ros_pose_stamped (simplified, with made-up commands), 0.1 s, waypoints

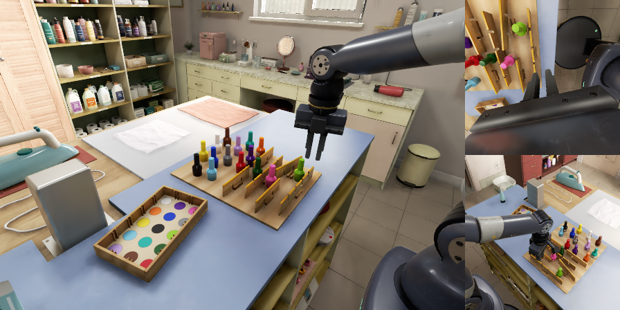R 396 -77 164, -1 0 -100, -96 -28 1, 15. Base. Camera 205 499 492, 53 -68 -51, -78 -63 2
pose: {position: {x: 0.3955, y: -0.0768, z: 0.1637}, orientation: {x: 0.800, y: -0.600, z: -0.004, w: 0.004}}
gripper: {position: 0.0146}
base: {forward: 0.0000, left: 0.0000, turn_left: 0.000}

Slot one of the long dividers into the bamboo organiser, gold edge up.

pose: {position: {x: 0.4063, y: -0.0715, z: 0.1425}, orientation: {x: 0.751, y: -0.661, z: -0.001, w: 0.000}}
base: {forward: 0.0002, left: -0.0004, turn_left: 0.001}
